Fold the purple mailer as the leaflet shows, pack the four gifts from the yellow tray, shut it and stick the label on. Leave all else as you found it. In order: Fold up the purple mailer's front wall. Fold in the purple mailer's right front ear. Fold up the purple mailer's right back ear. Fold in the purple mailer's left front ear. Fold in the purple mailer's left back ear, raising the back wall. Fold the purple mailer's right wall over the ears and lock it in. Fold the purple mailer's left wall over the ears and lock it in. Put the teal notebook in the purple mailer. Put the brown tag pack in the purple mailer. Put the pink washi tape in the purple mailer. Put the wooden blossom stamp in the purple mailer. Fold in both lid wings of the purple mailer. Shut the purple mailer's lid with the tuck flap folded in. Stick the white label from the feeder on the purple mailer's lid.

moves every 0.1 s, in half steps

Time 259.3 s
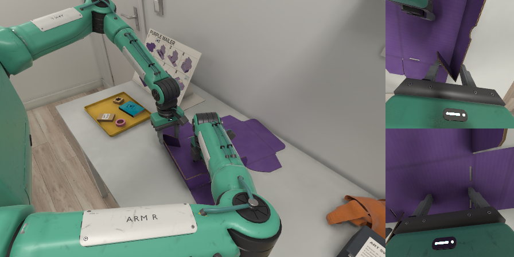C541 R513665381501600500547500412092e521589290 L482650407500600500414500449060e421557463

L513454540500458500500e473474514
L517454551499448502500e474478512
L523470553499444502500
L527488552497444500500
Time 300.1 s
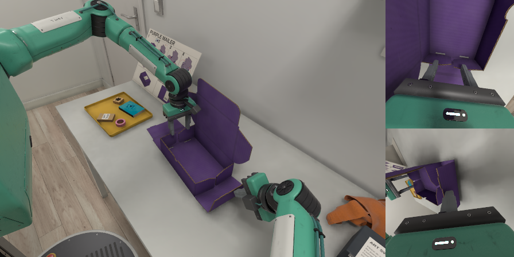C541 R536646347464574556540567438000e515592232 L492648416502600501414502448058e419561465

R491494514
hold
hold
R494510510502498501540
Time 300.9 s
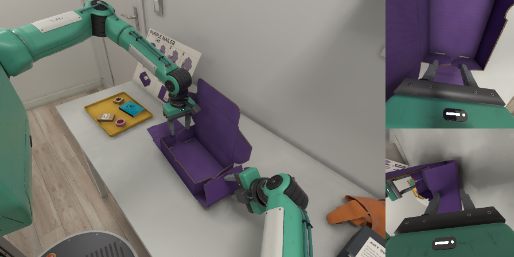C541 R532648352462572558539570440061e516594235 L492648416502600501414502449058e419561465

R490502518503500503500e504502514
R485504524
R480504530
R478504536498500499500
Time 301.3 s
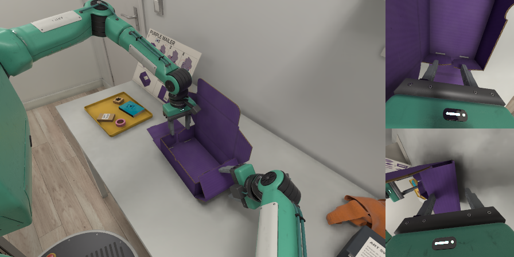C541 R529649357461570560538571441076e516595238 L492648416502600501414502449058e419561465

R476502538495500496500
R478498539490500494500
R482494534488500493500
R488496521492500494500
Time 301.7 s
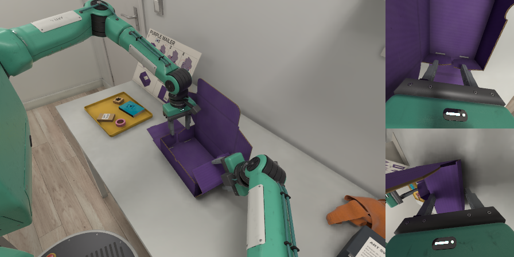C541 R525648365464575555541566437076e519594245 L492648416502600501414502449058e419561465

R495500506497500497500
hold
hold
R499500502
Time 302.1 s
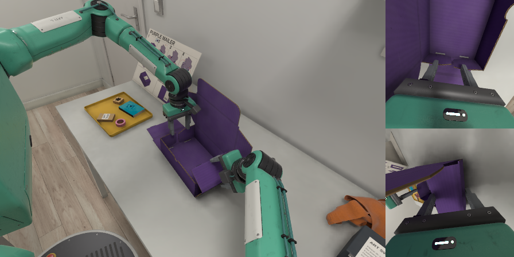C541 R524648365465576555541565436076e519593246 L492648416502600501414502449058e419561465

R499500502497500497480
R495502509492504485500
R493504515485510469500
R490504518481514460500e518452528
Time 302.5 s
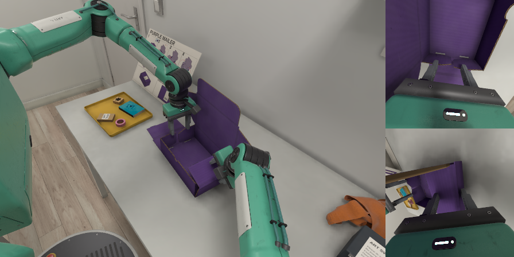C541 R524649367481585550547552429056e521589248 L492648416502600501414502449058e419561465

R491506516481514460500
R495506512482510459500
R498510509482508456500
R500512506483508455500
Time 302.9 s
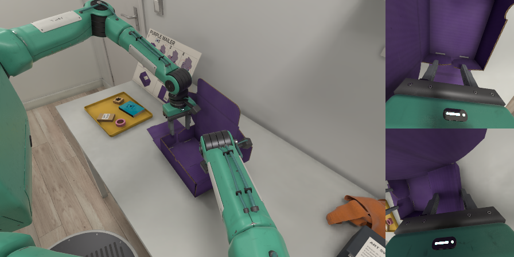C541 R523650370513591538554526420056e524582256 L492648416502600501414502449058e419561465

R505512504485506456500
R505512504486506457500
R505510504487506460500
R505508504491502477500
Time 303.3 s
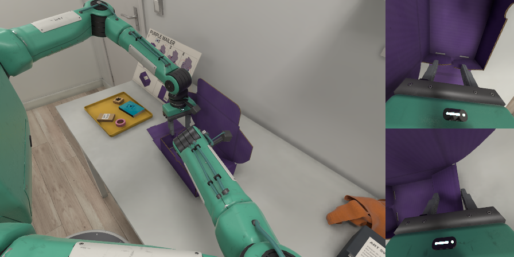C541 R523652371542586529554502416056e525582266 L492648416502600501414502449058e419561465

hold
R503504497498500499500 L496524502
hold
R501502498
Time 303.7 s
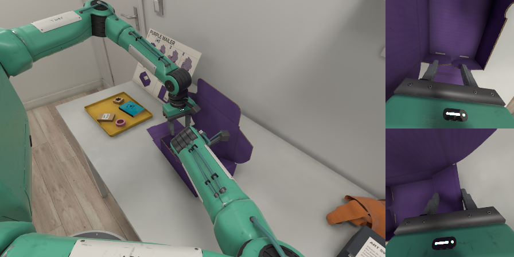C541 R523652371543585529555501416056e525582268 L492648416502600501414502449058e419561465

R501504498497500500488
R504520495
R506536492e497514500
R505540491e497516497
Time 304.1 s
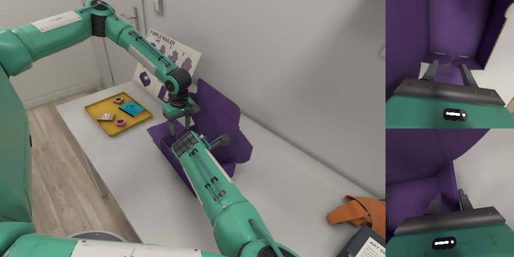C541 R524657370543586528555500416044e524584268 L492648416502600501414502449058e419561465

R504534493e497516497
R509522486e498510490
R513512482e500500482
R509504486e500500484
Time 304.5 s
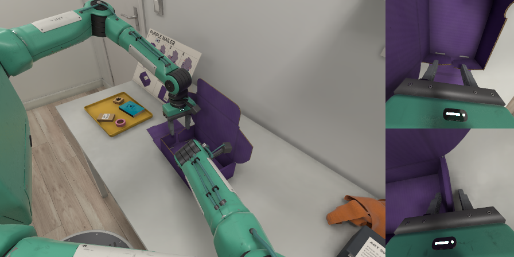C541 R526661367543586529555500416045e524585265 L492648416502600501414502449058e419561465

Re500502494
R501500498
hold
R501500498500502500465
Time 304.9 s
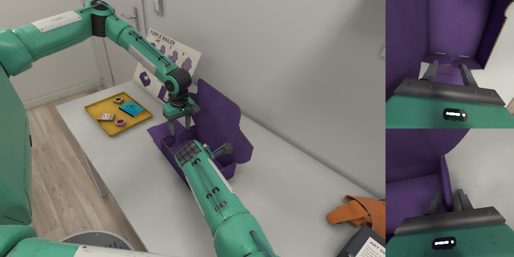C541 R526661367543586529555500416044e524586265 L492648416502600501414502449059e419561465

hold
hold
hold
R497500503498498499497
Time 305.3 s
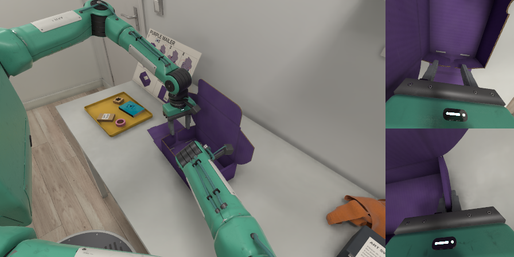C541 R527661366543586528554500416009e524586264 L492649417502600501414502449059e419561465

hold
R497500503500500500500
R497498503
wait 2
R496510505
R496524505
R496536505
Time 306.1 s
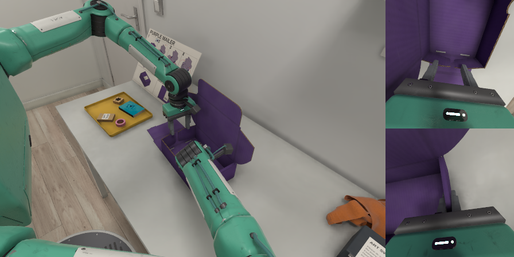C541 R527661366544585528555500416009e524586264 L492649417502600501414502448059e419561465

R496548505
R497546503
R497542503
hold
